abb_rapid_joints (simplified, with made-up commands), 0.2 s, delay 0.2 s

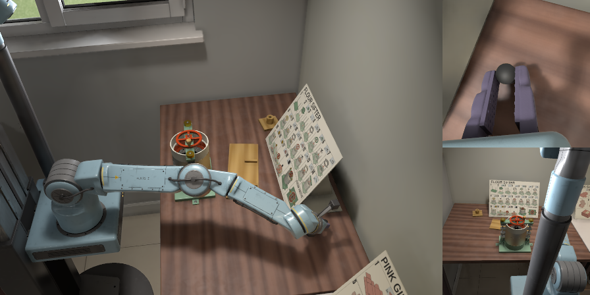R joints 5 85 -52 34 86 69 76, 870 -140 39, 64 37 -67, 50 -86 0, 18. Torso joints 514. Camera 468 -950 1153, 6 74 -67, 99 -12 -4
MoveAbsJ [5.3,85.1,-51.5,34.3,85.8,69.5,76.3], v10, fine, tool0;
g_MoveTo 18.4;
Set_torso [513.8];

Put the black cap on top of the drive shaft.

MoveAbsJ [1.2,78.8,-53.8,53.5,87.8,77.4,61.7], v400, fine, tool0;
g_MoveTo 0.0;
Set_torso [515.0];
